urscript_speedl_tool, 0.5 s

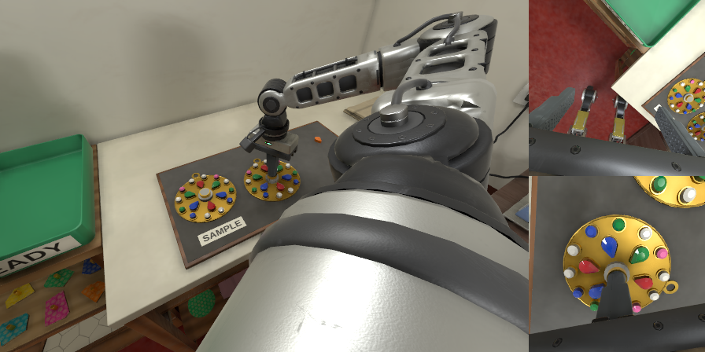R 22 424 444, 0 100 -1, -86 1 50, 0. L -359 160 141, 0 100 0, 50 0 87, 110. Base. Head -60 45. Camera 1250, 0 71 71, 100 0 0

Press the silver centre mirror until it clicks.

speedl(in_tool([-0.001, -0.009, 0.037, 0.00, 0.00, 0.00]), a=5) # right
rq_move(255) # right
speedl(in_tool([0.000, 0.000, 0.000, 0.00, 0.00, 0.00]), a=5) # left
rq_move(0) # left
set_base([0.000, 0.000, 0.000])
set_head([0.00, 0.00])
